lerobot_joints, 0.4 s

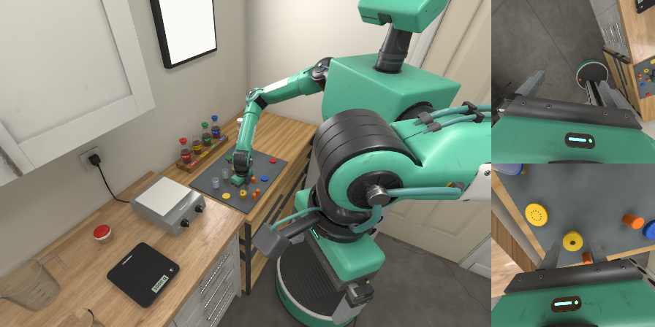R joints 45 48 -84 105 -127 71 -62, 452 -237 50, -1 0 -100, -84 -54 0, 56. L joints -24 127 29 95 123 -87 21, 542 451 588, 0 0 -100, 0 -100 0, 110. Torso joints 886. Base. Camera 689 583 932, -23 -74 -64, -95 30 -1
{"right_j1.pos": 44.6, "right_j2.pos": 48.3, "right_j3.pos": -83.8, "right_j4.pos": 104.9, "right_j5.pos": -126.9, "right_j6.pos": 71.5, "right_j7.pos": -61.7, "right_grip.pos": 51, "left_j1.pos": -23.6, "left_j2.pos": 126.6, "left_j3.pos": 28.6, "left_j4.pos": 94.9, "left_j5.pos": 123.1, "left_j6.pos": -87.3, "left_j7.pos": 20.7, "left_grip.pos": 100, "t1.pos": 886.1, "forward.pos": 0.0, "left.pos": 0.0, "turn_left.pos": 0.0}

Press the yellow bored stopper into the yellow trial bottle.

{"right_j1.pos": 44.8, "right_j2.pos": 47.8, "right_j3.pos": -85.2, "right_j4.pos": 103.9, "right_j5.pos": -127.7, "right_j6.pos": 70.0, "right_j7.pos": -60.7, "right_grip.pos": 51, "left_j1.pos": -23.6, "left_j2.pos": 126.6, "left_j3.pos": 28.6, "left_j4.pos": 95.0, "left_j5.pos": 123.0, "left_j6.pos": -87.3, "left_j7.pos": 20.7, "left_grip.pos": 100, "t1.pos": 886.3, "forward.pos": 0.0, "left.pos": 0.0, "turn_left.pos": 0.0}
